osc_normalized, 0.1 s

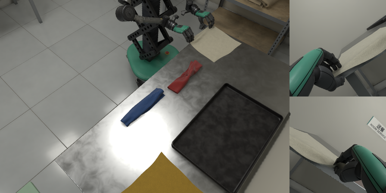R 443 -116 7, 71 6 -70, 69 7 72, 0, tips 15 48 121, 20 58 126, 4 55 125, -13 51 122, -28 52 109. L 451 86 -2, 70 -8 -71, -71 5 -70, 24, tips 15 -28 124, 21 -66 125, 4 -68 126, -13 -66 122, -28 -68 109. Base. Camera 1024 -1214 1042, -39 42 -82, 73 68 0

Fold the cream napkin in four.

[0.000, 0.000, 0.000, 0.000, 0.000, 0.000, 0.99, 0.000, 0.000, 0.000, 0.000, 0.000, 0.000, 0.000, 0.000, 0.000, 0.000, 0.000, 0.000, 0.000, 0.000, 0.000, -0.003, 0.004, 0.004, 0.000, 0.000, 0.000, 0.56, 0.001, -0.013, 0.002, 0.000, 0.000, 0.000, 0.000, 0.000, 0.000, 0.000, 0.017, 0.000, 0.000, 0.018, 0.000, 0.000, 0.000, 0.000]
